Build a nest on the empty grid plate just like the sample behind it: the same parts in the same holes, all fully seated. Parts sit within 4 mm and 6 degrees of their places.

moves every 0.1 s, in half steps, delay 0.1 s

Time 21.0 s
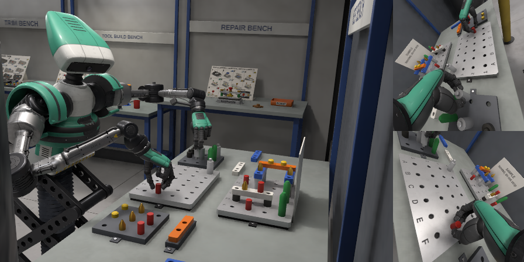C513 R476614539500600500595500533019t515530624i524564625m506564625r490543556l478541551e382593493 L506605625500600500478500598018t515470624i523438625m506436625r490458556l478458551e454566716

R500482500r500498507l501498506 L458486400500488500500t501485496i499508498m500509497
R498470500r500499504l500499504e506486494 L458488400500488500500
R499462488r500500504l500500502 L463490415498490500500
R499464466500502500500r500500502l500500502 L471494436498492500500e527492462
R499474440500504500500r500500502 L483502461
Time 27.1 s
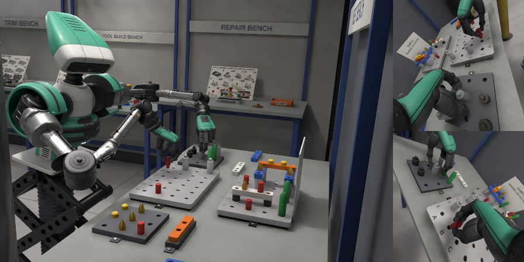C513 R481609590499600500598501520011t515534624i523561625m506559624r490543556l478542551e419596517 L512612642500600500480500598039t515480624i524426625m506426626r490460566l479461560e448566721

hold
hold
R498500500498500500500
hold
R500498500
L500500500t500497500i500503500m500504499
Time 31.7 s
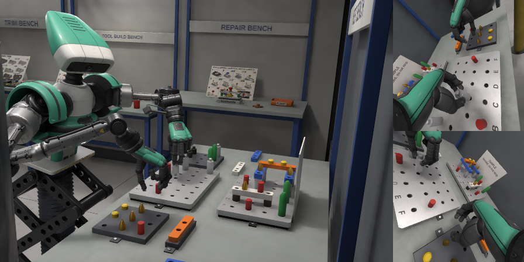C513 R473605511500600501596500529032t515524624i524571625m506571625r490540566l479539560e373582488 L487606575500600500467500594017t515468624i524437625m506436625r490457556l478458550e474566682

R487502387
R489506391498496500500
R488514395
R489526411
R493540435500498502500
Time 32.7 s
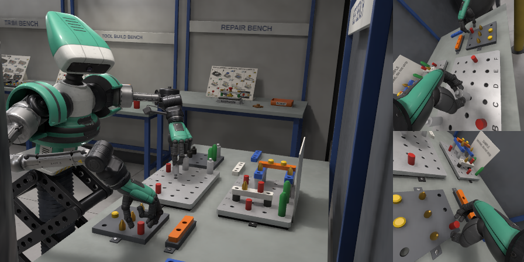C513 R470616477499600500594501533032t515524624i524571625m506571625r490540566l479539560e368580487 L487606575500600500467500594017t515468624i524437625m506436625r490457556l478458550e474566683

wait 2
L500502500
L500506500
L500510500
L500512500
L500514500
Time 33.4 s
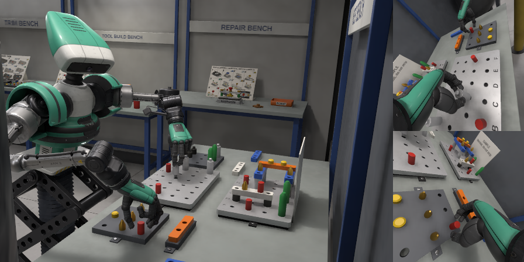C513 R470616477499600500594501533032t515524624i524571625m506571625r490540566l479539560e368580487 L487607575500600500467500594017t515468624i524437625m506436625r490457556l478458550e474567683

L500514500e500500502
L500514500
L500510500
hold
hold
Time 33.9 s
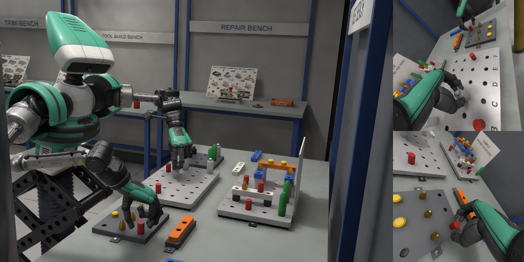C513 R470616477499600500594501533032t515524624i524571625m506571625r490540566l479539560e368580487 L487610575500600500467500594017t515468624i524437625m506436625r490457556l478458550e474568683

L498500500
hold
hold
hold
L500498500t500489497i498505499m500507498
Lt500496499i499502499m500502499
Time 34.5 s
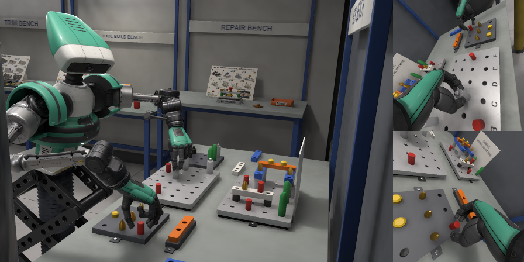C513 R470616477499600500594501533032t515524624i524571625m506571625r490540566l479539560e368580487 L487611575500600500467500594017t515468624i524437625m506436625r490457556l478458550e474568683

L500496500t500501500i500499500m500499500
Lt500501500i501499500
L500494502t500502500i501498500m500498500
L500494502t500502500i500498500m500498500
L500492500t500506500i500494500m500494500r500501501l500501501
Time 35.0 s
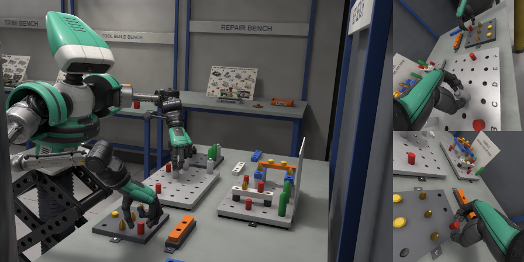C513 R470616477499600500594501533032t515524624i524571625m506571625r490540566l479539560e368580487 L487610575500600500467500594021t515471624i525435625m506434625r490457556l478458550e474568683

L498486500t500508500i499492500m500493500r500501502l501503503
L500472500r500502506l500501504
L502456506t500504500m501497500r500501504l501502504
L506450529500504498500r500501506l501501505
L508456557500506500500i500499500r500501505
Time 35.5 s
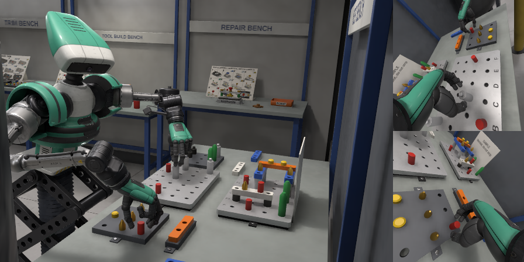C513 R470616477499600500594501533032t515524624i524571625m506571625r490540566l479539560e368580487 L487605575500600500467500594037t515479624i524427625m506427625r490459560l478460554e474566683

L513472585500508500500l500499503
L518486602500510500500l500500502e461496591
L519500610500512500500r500500501e453498593
L519504612500512502500e447500588
L519510612502512502500e443504582
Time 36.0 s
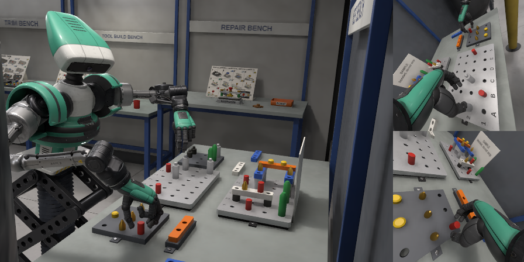C513 R470616477500600500594501533032t515524624i524571625m506571625r490540566l479539560e368580487 L491598596501600500474501597039t515480624i524426625m507426625r490460565l479461559e466564701

L521510610502512500500
L519512610502512500500
L519512610500512500500
L518516606500512502500
L518522600502510502500
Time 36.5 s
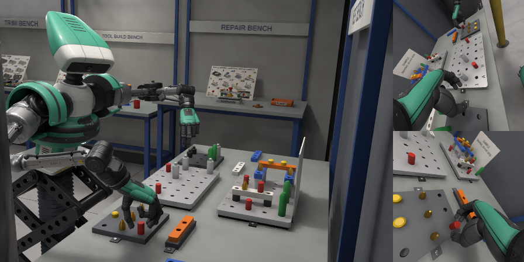C513 R470616477499600500594501533032t515524624i524571625m506571625r490540566l479539560e368580487 L495601623501600500484500599039t515480624i524426625m507426625r490460566l479461559e451564719

L517532592502510500500
L516542581502508500500
L511552559500506500500
L507558535
L503550516502502500500
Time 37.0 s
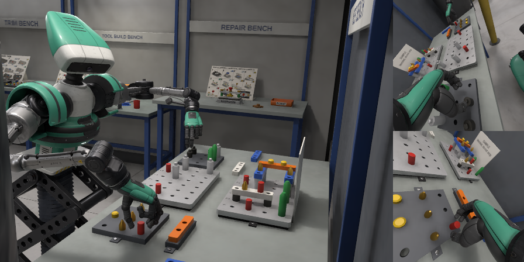C513 R470616477499600500594501533032t515524624i524571625m506571625r490540566l479539560e368580487 L499610645500600500492500600039t515480624i524426625m507426625r490460566l479461559e440564727

L500536506
L498518500
hold
hold
hold
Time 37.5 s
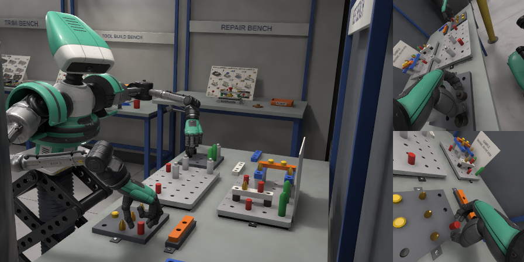C513 R470616477499600500594501533032t515524624i524571625m506571625r490540566l479539560e368580487 L499618647500600500493500600039t515480624i524426625m507426625r490460566l479461559e439565727

hold
L502504500t500498500i500502500m500503500
L504508500t500493500i500507500m500509500
L502508500t500489500i500511500m500512500
L500504500t500490500i500511500m500505500
Lt500497500i500504500m500505499
Lt500501500i500499500m500502499
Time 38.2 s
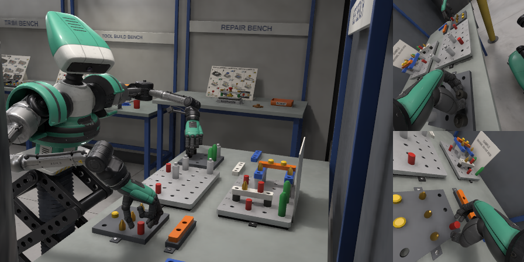C513 R470616477499600500594501533032t515524624i524571625m506571625r490540566l479539560e368580487 L499619647500600500493500600020t515471624i524437625m507435626r490460566l479461559e439565727

Lt500495498i499501499m499506498r500500499l500499499
Lt501488496i499505498m499507497r500500497l501500497
L500490502t501491498i499503499m500505499
L500476500t500494499m500504499r500500497l501499497
L500458500t500493498i500503499m500505498r500500497l501499497
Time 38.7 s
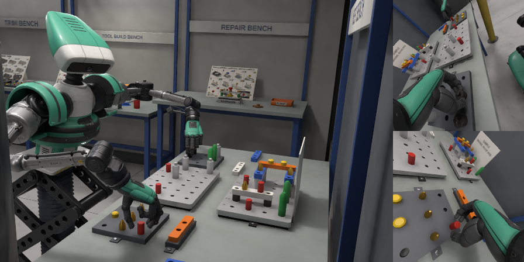C513 R470616477499600500594501533032t515524624i524571625m506571625r490540566l479539560e368580487 L499619647500600500493500600018t515470624i523437625m506437625r490460563l479461557e439565727

L496446494t500491497i500504499m500506497
L488442471500498500500t501489497i500505499m500507497r500500497l500500498
L479446440500496502500t501488497l500500498
L469460411500492500500t501487497i499505499m500507498r500499497l500500498e538498475
L462474395500492500500l500499498e544500471
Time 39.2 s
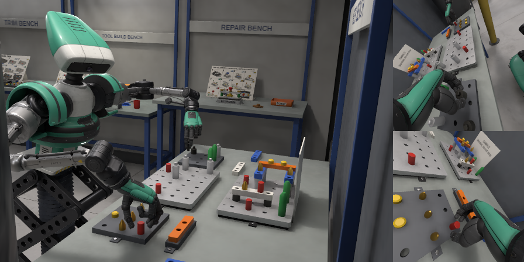C513 R470616477499600500594501533032t515524624i524571625m506571625r490540566l479539560e368580487 L497606639500600500491500600018t515470624i524438625m506437625r490460559l479460553e443564725

L457486388498490500500
L457492388498490500500i499506498m499509497r499499499
L457494386498490500500t501485495i499507498m499510496r499499499l500499499
L457494386500492500500
L457494386500492500500m500509496r500499499e564500423
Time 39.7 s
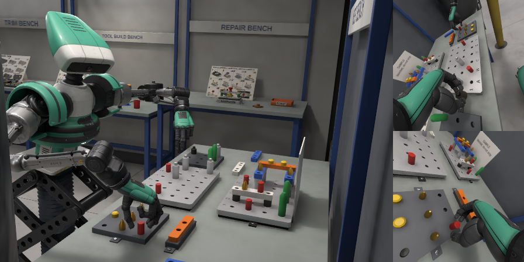C513 R470616477499600500594501533032t515524624i524571625m506571625r490540566l479539560e368580487 L488603614500600500483500599017t515470624i524438625m506437626r490458557l479459551e455565715

L457494386498490500500e561496415
L457494386498490500500e558494404
L457496388498490500500e552496398
L459496388500490500500e545494393
L459496388498490500500e535494388
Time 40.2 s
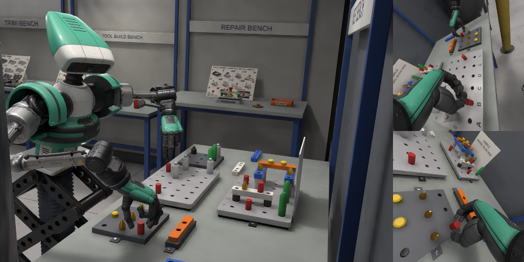C513 R470616477499600500594501533032t515524624i524571625m506571625r490540566l479539560e368580487 L478602585500600501476499597017t515470624i524438625m506437625r490458556l478458551e471565693

L460502393498492498500e525496390
L462512401498492498500e516500397
L470530419500492500500
L479544442500494500500
L490546471
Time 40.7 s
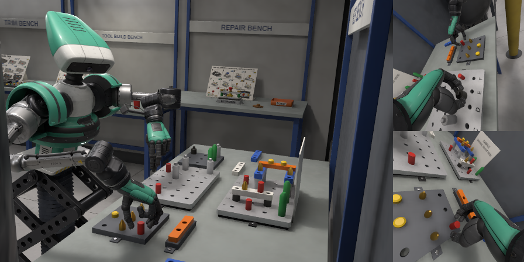C513 R470616477499600500594501533032t515524624i524571625m506571625r490540566l479539560e368580487 L468604560500600501469499595017t515470624i524438625m506437625r490458556l478458551e477564666

L497536492
L502520500
hold
L500500500
hold
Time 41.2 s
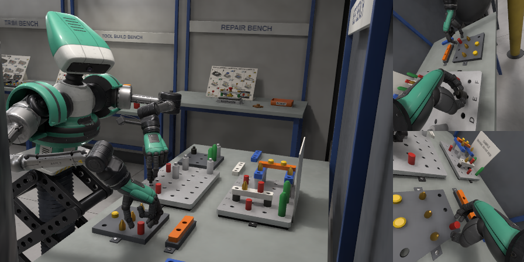C513 R470616477499600500594501533032t515524624i524571625m506571625r490540566l479539560e368580487 L467612556500600500467500595017t515470624i524438625m506437625r490458556l478458551e477568663

hold
L502502500
L502506498
L502512498t500485496
L500514500
L500514500
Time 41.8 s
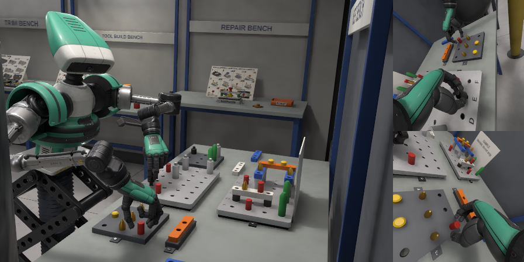C513 R470616477499600500594501533032t515524624i524571625m506571625r490540566l479539560e368580487 L467614556500600500467500595017t515470624i524438625m506437625r490458556l478458551e477569662

L500514500
L500512500
L500510500
L500506500
hold
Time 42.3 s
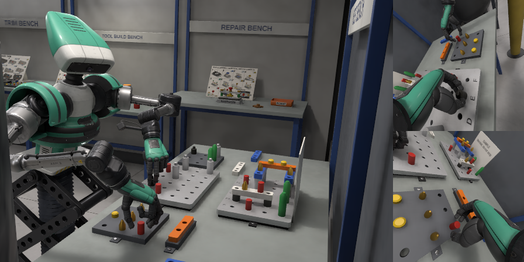C513 R470616477499600500594501533032t515524624i524571625m506571625r490540566l479539560e368580487 L468617556500600500467500595017t515470624i524438625m506437625r490458556l478458551e476570663

hold
Lt501488497i499504499m500506498
L500498500t500496499i500501499m500502499
L500496500t500501500i500499500m500499500
Lt500501500i500499500m500499500
L498496500t500502500i500498500m500498500
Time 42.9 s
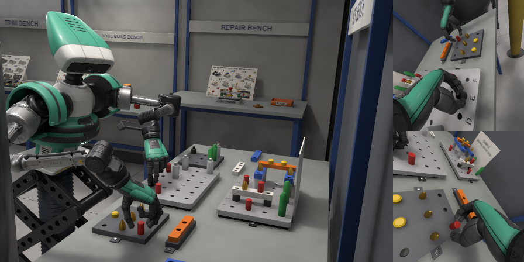C513 R470616477499600500594501533032t515524624i524571625m506571625r490540566l479539560e368580487 L468616556500600500467500595020t515472624i524437625m506436626r490458556l478458551e476571663

L498494500t500502500i500497500m500498500
L500490500t500505500i500494500m500494500r500501501l500501501
L500486500t500507500i500491501m500491500r500503503
L500472502r500502506l500501504
L502458506l500501504e502474506
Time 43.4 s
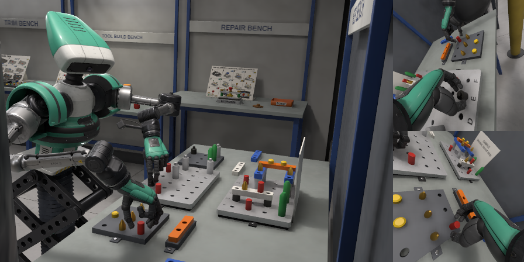C513 R470616477499600500594501533032t515524624i524571625m506571625r490540566l479539560e368580487 L468615556500600500467500595031t515477624i524431625m507430626r490459557l478459551e476570662

L510450529500504500500l501501506
L520452556500508500500i500499500r500500502
L530468583500512500500r500500502l501501504
L536480597500514500500r500500502l500500502
L538494605500514500500r500500502
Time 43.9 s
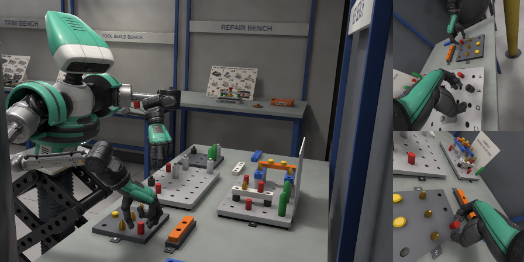C513 R470616477499600500594501533032t515524624i524571625m506571625r490540566l479539560e368580487 L471604565501600500472500596039t514480624i524426626m507426626r490460563l479461558e476565673

L538500607500516502500r500500502e467502608
L538504607502516502500e462500603
L540504607502516500500e454500599
L540504607502516500500
L540502607500516500500
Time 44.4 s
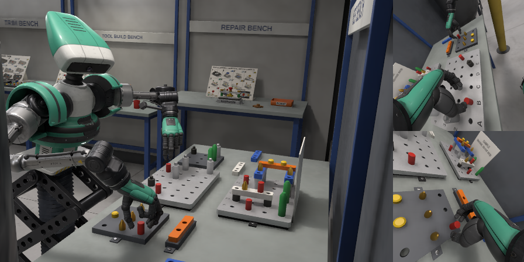C513 R470616477499600500594501533032t515524624i524571625m506571625r490540566l479539560e368580487 L480604591500600500485500599039t515480624i524426626m507426626r490460566l478461560e467566699

L540506607502514502500
L540506607502514500500
L540504607502516500500
L540502607500516500500
L540504607502516502500
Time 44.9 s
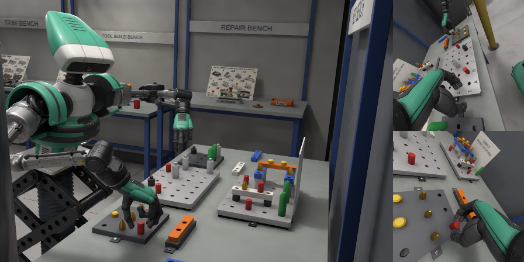C513 R470616477499600500594501533032t515524624i524571625m506571625r490540566l479539560e368580487 L489605618501600500498500600039t515480624i524426626m507426626r490460566l478461560e453566717

L538504605502514502500
L538506605502514500500
L538508603502514500500
L536514599500514500500
L533522589500514500500
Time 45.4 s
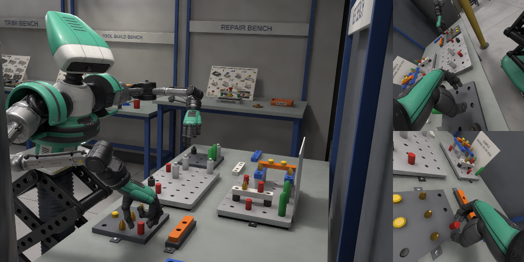C513 R470616477499600500594501533032t515524624i524571625m506571625r490540566l479539560e368580487 L498606644500600500511500599039t515480624i524426626m507426626r490460566l478461560e443565725

L525538568502510500500
L516548545502508500500
L508546523
L501534508
L500518500
